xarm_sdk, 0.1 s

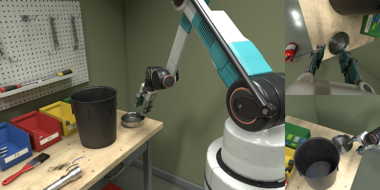R 211 -706 145, 20 -42 -88, 40 -79 47, 54. Camera 392 427 658, -15 -92 -35, -98 17 -3
arm.set_servo_cartesian([211.2, -705.7, 145.4, 152.2, 0.9, 26.6])
arm.set_gripper_position(385)

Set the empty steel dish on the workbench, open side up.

finish()
